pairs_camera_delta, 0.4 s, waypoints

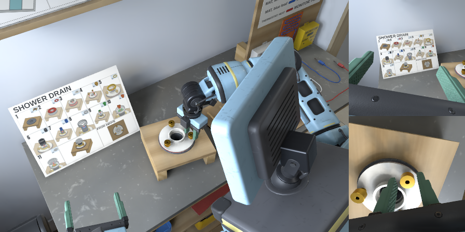R 64 66 1190, 1 65 76, 69 55 -48, 35. L -203 217 779, -36 -66 66, 90 -6 43, 110. Base. Camera 1910, -1 -65 -76

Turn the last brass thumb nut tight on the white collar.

R: position x=+0 y=+0 z=+0 rotation rx=-0.1 ry=-5.0 rz=-5.8 | L: position x=+0 y=+0 z=+0 | base forward=+0 left=+0 turn_left=+0.0
